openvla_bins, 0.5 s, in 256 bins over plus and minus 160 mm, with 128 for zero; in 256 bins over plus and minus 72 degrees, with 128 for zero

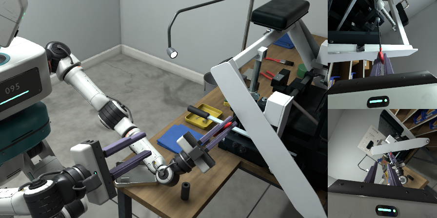R -52 86 835, 68 -34 65, 28 94 20, 36. L 205 40 1068, 75 -65 -11, -65 -76 8, 10. Camera 1632, 4 -82 -57

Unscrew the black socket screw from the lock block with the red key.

128 128 128 128 128 128 71 126 134 124 137 121 139 0
